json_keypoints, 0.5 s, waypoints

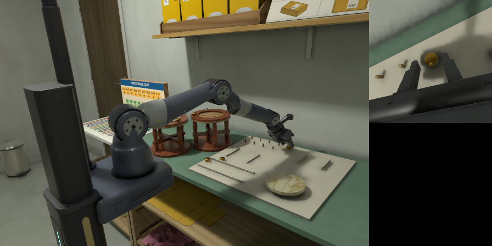R 831 -204 40, 63 -11 -77, -18 -98 0, 42. Base. Camera -372 -746 583, 65 70 -31, 72 -69 -7
{"arm": {"points": [755.5, -190.4, 132.3, 836.7, -173.5, 40.2, 825.4, -234.7, 40.1]}, "base": [0.0, 0.0, 0.000]}

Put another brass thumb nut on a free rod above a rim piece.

{"arm": {"points": [764.7, -192.0, 120.8, 846.0, -175.3, 28.7, 834.7, -236.5, 28.7]}, "base": [0.0, 0.4, 0.000]}
